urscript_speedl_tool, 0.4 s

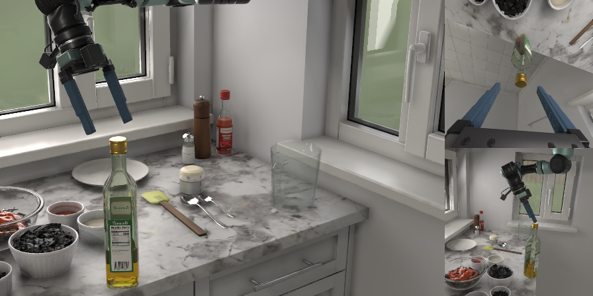R -200 388 1257, 39 87 -31, 61 0 79, 80. Camera 710, 0 33 94, 100 -1 0

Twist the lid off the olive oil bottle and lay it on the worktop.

speedl(in_tool([0.000, 0.002, 0.025, 0.00, 0.00, 0.00]), a=5)
rq_move(38)
